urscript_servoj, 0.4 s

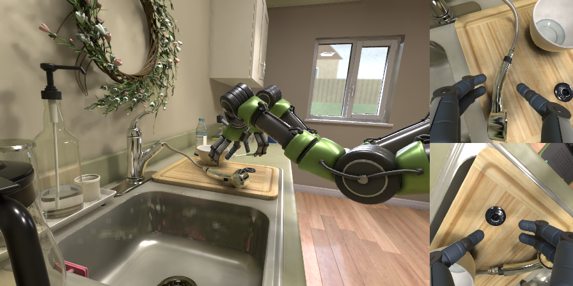R joints -2 48 86 -27 -103 -149, 711 -253 268, -1 1 -100, -73 68 1, 53, tips 0 -36 133, 12 34 134, -12 34 134. L joints -19 60 59 41 -92 89, 786 -94 278, 44 -17 -88, -35 -94 0, 51, tips 0 35 145, 12 -33 146, -12 -33 146. Torso joints 497. Camera 538 607 468, 36 -91 -18, -93 -37 4
servoj([-0.0279, 0.8457, 1.5071, -0.4773, -1.7910, -2.6021]) # right
rq_move(148) # right
set_thumb([0.000, -0.036, 0.133]) # right
set_index([0.012, 0.034, 0.134]) # right
set_middle([-0.012, 0.034, 0.134]) # right
servoj([-0.3242, 1.0457, 1.0282, 0.7166, -1.5977, 1.5522]) # left
rq_move(152) # left
set_thumb([0.000, 0.035, 0.145]) # left
set_index([0.012, -0.033, 0.146]) # left
set_middle([-0.012, -0.033, 0.146]) # left
set_torso([0.497])

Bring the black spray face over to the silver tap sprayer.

servoj([-0.0235, 0.8325, 1.4953, -0.4725, -1.7674, -2.5937]) # right
servoj([-0.3239, 1.0460, 1.0260, 0.7169, -1.5964, 1.5511]) # left
rq_move(151) # left
set_thumb([0.000, 0.036, 0.145]) # left
set_index([0.012, -0.034, 0.147]) # left
set_middle([-0.012, -0.034, 0.147]) # left
